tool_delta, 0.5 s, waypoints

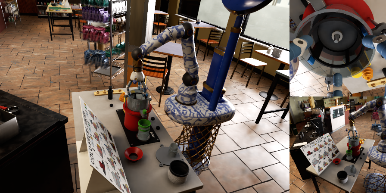R 8 611 1123, 7 100 2, -78 4 63, 86, tips 0 -51 147, 44 25 147, -44 25 147. Base. Camera 878, 4 50 87, 100 -9 0

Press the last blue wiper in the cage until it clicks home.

R500500525500500500501t500499501i501500500m500500500 B500500500
